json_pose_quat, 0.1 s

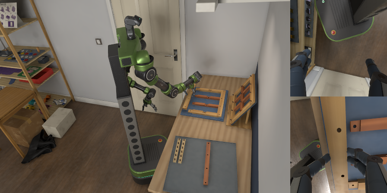R 503 116 863, 0 0 -100, 87 -50 0, 35, tips 0 -26 145, 12 25 146, -12 25 146. L 89 215 685, 7 -3 -100, -92 39 -7, 126, tips 0 75 145, 12 -74 147, -12 -74 147. Base. Camera -7 -1560 2205, 3 80 -60, 98 -14 -13
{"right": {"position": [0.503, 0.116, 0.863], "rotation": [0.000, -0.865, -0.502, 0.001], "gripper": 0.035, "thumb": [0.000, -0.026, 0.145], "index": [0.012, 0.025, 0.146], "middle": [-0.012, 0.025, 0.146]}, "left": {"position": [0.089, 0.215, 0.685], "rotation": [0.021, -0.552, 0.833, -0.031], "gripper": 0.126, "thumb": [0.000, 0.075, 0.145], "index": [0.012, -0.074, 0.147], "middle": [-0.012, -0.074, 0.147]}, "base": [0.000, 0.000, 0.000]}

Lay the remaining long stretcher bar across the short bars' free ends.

{"right": {"position": [0.505, 0.119, 0.862], "rotation": [-0.001, -0.865, -0.502, 0.002], "gripper": 0.020, "thumb": [0.000, -0.010, 0.140], "index": [0.012, 0.013, 0.142], "middle": [-0.012, 0.012, 0.143]}, "left": {"position": [0.091, 0.217, 0.684], "rotation": [0.020, -0.552, 0.833, -0.031]}, "base": [0.000, 0.001, 0.000]}
